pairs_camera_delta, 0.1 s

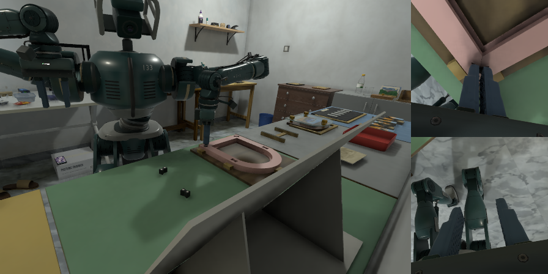R -423 -97 600, -6 93 36, -93 8 -36, 41. L 3 11 763, -5 93 36, -7 36 -93, 4. Base. Camera 337, 6 -93 -36

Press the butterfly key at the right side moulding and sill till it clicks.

R: position x=+0 y=+0 z=+0 | L: position x=-1 y=+7 z=+3 grip=+3
